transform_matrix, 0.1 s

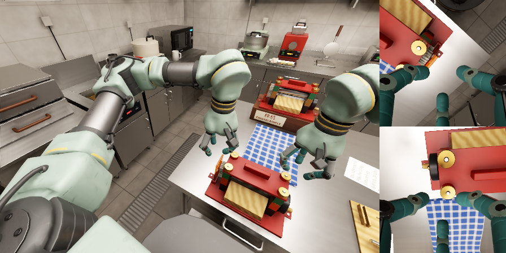R 476 -90 210, 0 0 -100, 56 83 0, 42, tips 0 -29 146, 25 14 147, -25 14 147. L 416 139 219, 0 0 -100, -93 36 0, 41, tips 0 29 147, 25 -14 146, -24 -14 146. Base. Head 31 40. Camera 97 41 578, 65 40 -64, 52 -85 0
right matrix: -0.829 0.559 0.002 0.476 0.559 0.829 0.001 -0.090 -0.001 0.003 -1.000 0.210; gripper: 0.042; thumb: 0.000 -0.029 0.146; index: 0.025 0.014 0.147; middle: -0.025 0.014 0.147
left matrix: -0.358 -0.934 0.003 0.416 -0.934 0.358 0.002 0.139 -0.003 -0.002 -1.000 0.219; gripper: 0.041; thumb: 0.000 0.029 0.147; index: 0.025 -0.014 0.146; middle: -0.024 -0.014 0.146
base: 0.000 0.000 0.000
head: 0.545 0.697

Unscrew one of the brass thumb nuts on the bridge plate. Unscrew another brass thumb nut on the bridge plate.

right matrix: -0.830 0.558 0.000 0.479 0.558 0.830 -0.001 -0.087 -0.001 -0.001 -1.000 0.209; middle: -0.025 0.015 0.147
left matrix: -0.357 -0.934 0.001 0.418 -0.934 0.357 0.000 0.142 0.000 -0.001 -1.000 0.218; gripper: 0.042; thumb: 0.000 0.030 0.147; index: 0.025 -0.015 0.147; middle: -0.025 -0.015 0.147
